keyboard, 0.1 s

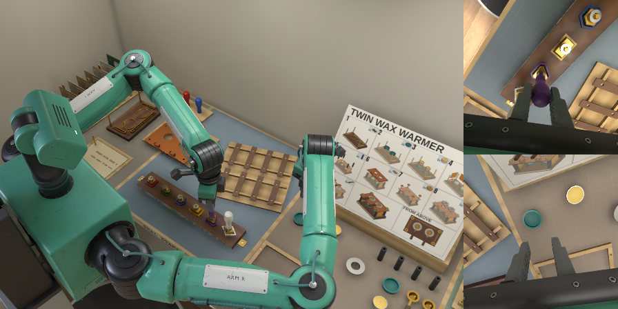R 216 1021 780, 0 100 0, 71 0 -71, 32. L -74 1055 785, 1 100 -1, 12 1 99, 25. Base. Camera 1166, -1 73 68, 100 1 0

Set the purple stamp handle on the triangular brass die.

L> d1 f1 x10
